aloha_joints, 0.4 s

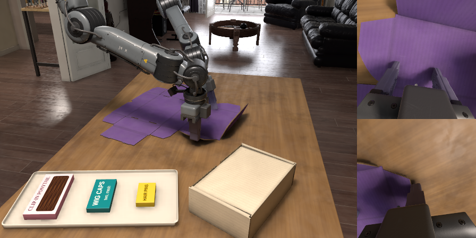R joints 20 1 -9 57 -19 -75 27, 519 -178 37, 1 2 -100, -1 -100 -2, 0. L joints 17 11 -53 69 -9 -59 61, 468 48 19, 34 0 -94, 0 -100 0, 70. Torso joints 647. Base. Camera 902 -964 552, -44 77 -46, 87 49 -1
[0.304, 0.185, -0.926, 1.210, -0.157, -1.034, 1.070, 0.74, 0.344, 0.015, -0.153, 0.997, -0.335, -1.314, 0.475, 0.00, 0.647, 0.000, 0.000, 0.000]

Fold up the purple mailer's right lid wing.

[0.305, 0.184, -0.940, 1.188, -0.144, -1.012, 1.070, 0.74, 0.323, -0.036, -0.178, 1.109, -0.329, -1.418, 0.514, 0.00, 0.646, 0.000, 0.000, 0.000]
